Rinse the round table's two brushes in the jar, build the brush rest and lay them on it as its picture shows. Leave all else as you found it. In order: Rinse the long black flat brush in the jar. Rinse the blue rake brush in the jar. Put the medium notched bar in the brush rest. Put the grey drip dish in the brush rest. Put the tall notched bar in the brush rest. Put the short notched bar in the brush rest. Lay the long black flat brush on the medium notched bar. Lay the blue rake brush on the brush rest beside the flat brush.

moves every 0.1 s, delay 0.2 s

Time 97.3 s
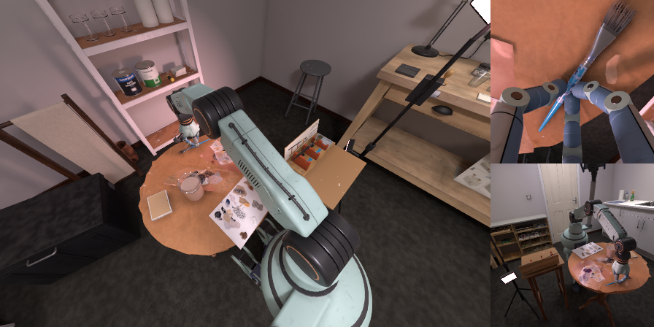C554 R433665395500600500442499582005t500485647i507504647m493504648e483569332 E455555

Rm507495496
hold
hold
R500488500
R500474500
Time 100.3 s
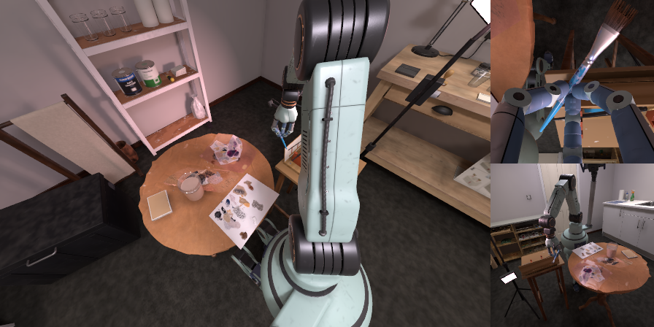C554 R546639385500600493599501511002t500487647i507504646m495504646e533527321 E455555

R561501495499531500500
R561500496499532500500
R558502496499531500500
R548511496499525499500
R535521497499518499500
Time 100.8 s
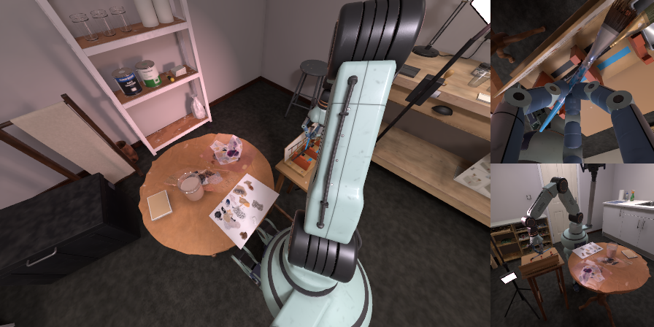C554 R579639383494600492587501451002t500487647i507504646m495504646e548530324 E455555

R518530499500510500500
R505534500
R500523499500500499500
hold
R499500500
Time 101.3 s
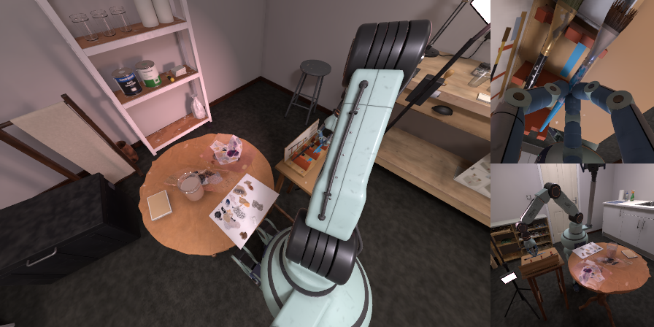C554 R595652381491599493569501428002t500487647i507504646m495504646e560537330 E455555

hold
R500501500
R500505500499500502500
R500509501497501503500
R500509501
